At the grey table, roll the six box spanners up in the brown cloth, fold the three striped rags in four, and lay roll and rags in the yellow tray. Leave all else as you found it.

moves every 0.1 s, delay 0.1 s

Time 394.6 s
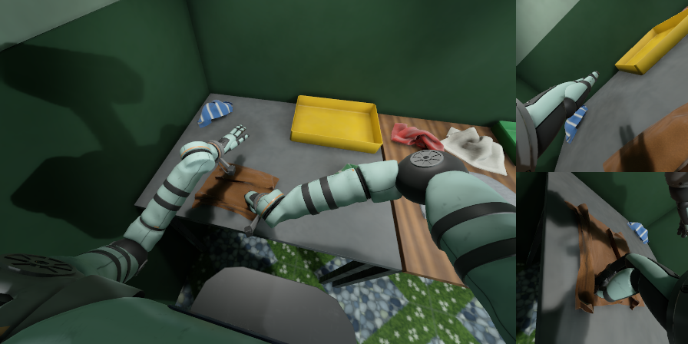C555 R493649316500600501450500586000t513533604i518547605m504546605e569567292 L479624361522592532470537412025t547413562i522379581m504371586e419618273 E514549

R498499493
R499499493
R499500494
R499500495
hold
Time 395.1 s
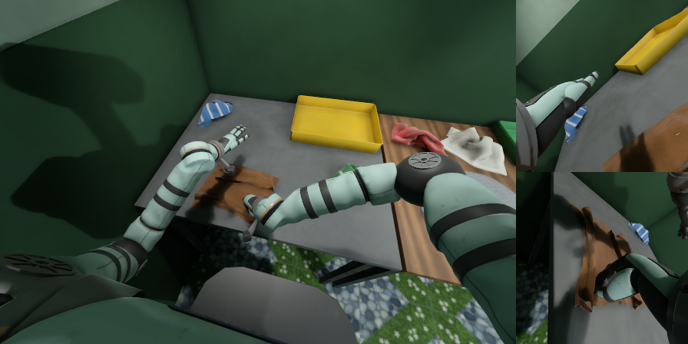C555 R491649314500600501450499586001t513533604i517547605m504546605e568568291 L479624361522592532470537412025t547413562i522379581m504371586e419618273 E514549

hold
hold
R501498498t500498501i500500501
R501495498t500495501i500503501m500504501
R501491498t500492500i500506500m500508500
R502488499t500492500i500507500m500508500
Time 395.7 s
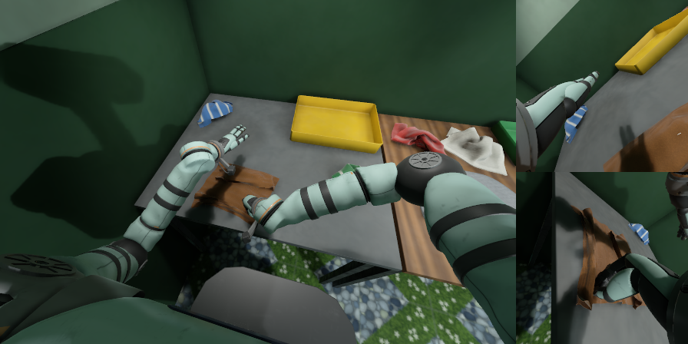C555 R491647313500600500450500586005t512531604i517549606m504548605e569568291 L479624361522592532470537412025t547413562i522379581m504371586e419618273 E514549

R504486500
R506484500501499501500e507487502
R513483501503498502500m500501500e516487500
R521483503504497503500e526489497
R529483505506496504500e536491492
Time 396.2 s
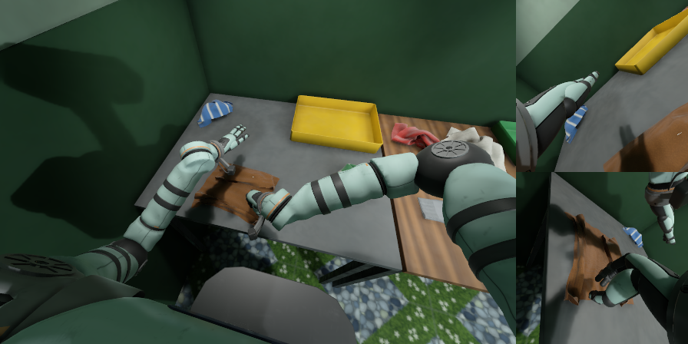C555 R496640314498600504448496585019t512524604i518555606m504555605e573562292 L479624361522592532470537412025t547413562i522379581m504371586e419618273 E514549

R534484506507495505500e542492487
R536485507507495506500e542492484
R536487508507494505500
R536489510507494505500
R535491513507495505500 L500498499
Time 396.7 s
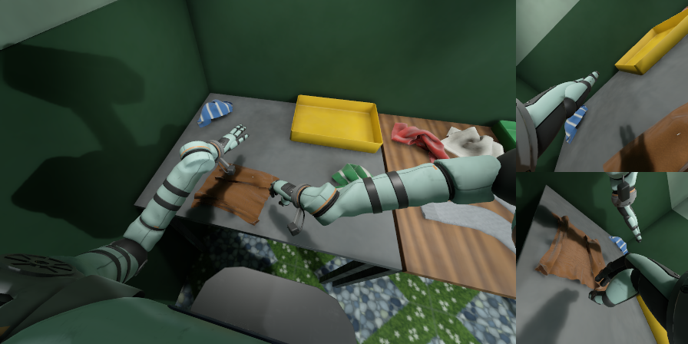C555 R514632319487598516441480578019t512524604i518555606m504555605e595557284 L479623361522592532470537412025t547413562i522379581m504371586e418618273 E514549

R535494515506495505500
R535495516505494505500
R533496515505494505500
R529496512505495504500
R521497508503497503500
